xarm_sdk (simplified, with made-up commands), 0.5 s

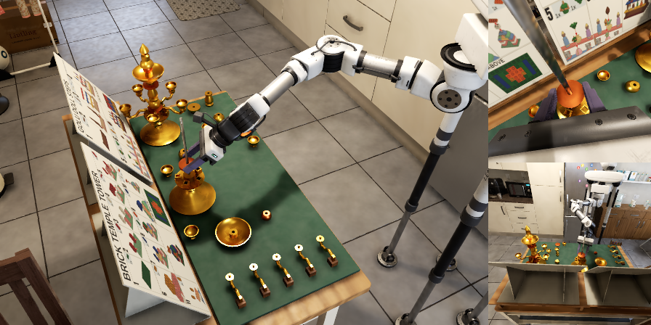R 988 106 174, 74 8 -67, 11 -99 0, 48. Base. Camera 810 992 1058, 1 -71 -71, -100 -1 -1
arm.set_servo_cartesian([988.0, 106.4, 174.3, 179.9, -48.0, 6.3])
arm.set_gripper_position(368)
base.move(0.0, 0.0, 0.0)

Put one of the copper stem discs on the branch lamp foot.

arm.set_servo_cartesian([988.3, 106.3, 139.1, 179.8, -48.0, 6.3])
arm.set_gripper_position(292)
base.move(0.0, 0.1, 0.0)
